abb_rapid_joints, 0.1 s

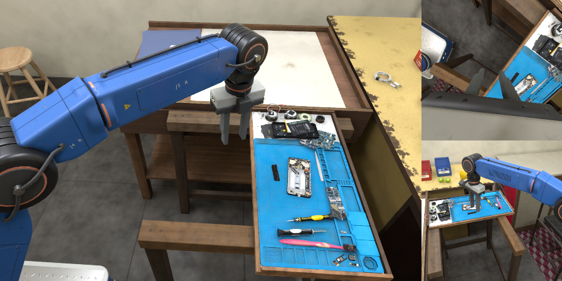R joints -39 26 63 1 91 104, 871 426 875, -1 0 -100, 91 42 0, 44. Camera 841 -173 1470, -4 70 -72, 100 6 0
MoveAbsJ [-39.1,25.9,62.9,0.6,91.2,104.1], vmax, fine, tool0;
g_MoveTo 44.1;

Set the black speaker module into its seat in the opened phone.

MoveAbsJ [-36.8,30.6,58.9,0.3,90.2,111.7], vmax, fine, tool0;
